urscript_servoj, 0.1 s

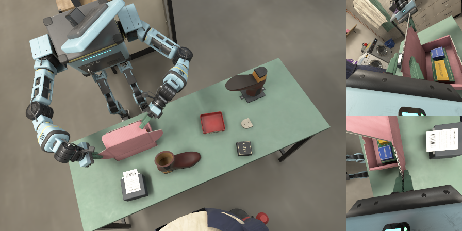R joints 113 23 -72 50 -81 90 -63, 665 -161 178, 0 42 -91, 100 1 1, 2. L joints 90 39 -49 92 -79 49 -84, 632 101 265, 39 -86 -33, -66 -1 -75, 30. Torso joints 412. Base. Camera 1157 187 1376, -42 6 -91, 36 93 -10
servoj([1.9696, 0.3973, -1.2552, 0.8781, -1.4113, 1.5626, -1.1001]) # right
rq_move(250) # right
servoj([1.5743, 0.6871, -0.8555, 1.5975, -1.3759, 0.8494, -1.4669]) # left
rq_move(185) # left
set_torso([0.412])
set_base([0.000, 0.000, 0.0000])

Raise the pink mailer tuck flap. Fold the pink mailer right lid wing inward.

servoj([1.9699, 0.3967, -1.2551, 0.8769, -1.4107, 1.5637, -1.1007]) # right
rq_move(255) # right
servoj([1.5911, 0.7321, -0.8358, 1.5970, -1.3221, 0.9178, -1.4437]) # left
